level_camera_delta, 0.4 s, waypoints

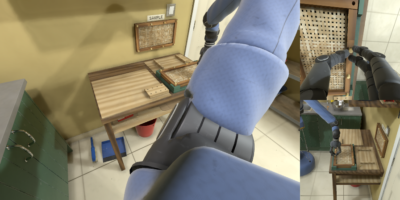R 387 495 856, 5 100 -4, 45 -6 -89, 0, tips 0 -12 176, 15 15 179, -15 5 176. Base. Head -63 42. Camera 583, 0 67 74, 100 0 0

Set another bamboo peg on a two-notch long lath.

R500506499500500500499t500505498i500489496m500500500 B500500500
